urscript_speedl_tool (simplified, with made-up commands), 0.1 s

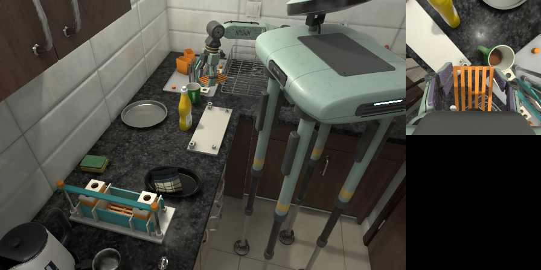R 13 741 1280, -17 98 -11, -56 -1 83, 83. Base. Camera 907, 0 65 76, 100 0 0

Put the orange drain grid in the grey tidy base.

speedl(in_tool([0.100, -0.227, 0.108, 0.07, 0.04, -0.70]), a=5)
rq_move(90)
set_base([0.000, 0.000, 0.00])
